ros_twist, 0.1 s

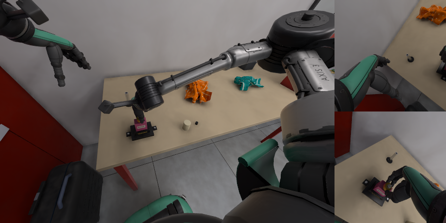R 449 -89 99, 0 0 -100, 100 -1 0, 17, tips 14 30 124, 24 64 125, 6 60 125, -10 40 63, -21 39 57. L 585 76 257, 0 0 -100, -82 57 0, 96, tips 15 12 123, 21 -106 124, 4 -106 125, -13 -107 122, -28 -104 102. Camera 139 -38 459, 60 -34 -72, -44 -90 6

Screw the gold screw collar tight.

right_twist: {linear: {x: -0.005, y: 0.005, z: 0.000}, angular: {x: 0.00, y: 0.00, z: -0.52}}
right_gripper: {position: 0.002}
right_thumb: {thumb_x: 0.001, thumb_y: -0.005, thumb_z: 0.012}
right_index: {index_x: 0.000, index_y: -0.015, index_z: -0.001}
right_middle: {middle_x: 0.000, middle_y: 0.000, middle_z: 0.000}
right_ring: {ring_x: 0.000, ring_y: 0.000, ring_z: -0.013}
right_little: {little_x: 0.000, little_y: 0.011, little_z: -0.023}
left_twist: {linear: {x: 0.000, y: 0.000, z: 0.000}, angular: {x: 0.00, y: 0.00, z: 0.00}}
left_gripper: {position: 0.096}
left_thumb: {thumb_x: 0.000, thumb_y: 0.000, thumb_z: 0.000}
left_index: {index_x: 0.000, index_y: 0.000, index_z: 0.000}
left_middle: {middle_x: 0.000, middle_y: 0.000, middle_z: 0.000}
left_ring: {ring_x: 0.000, ring_y: 0.000, ring_z: 0.000}
left_little: {little_x: 0.000, little_y: 0.000, little_z: 0.000}
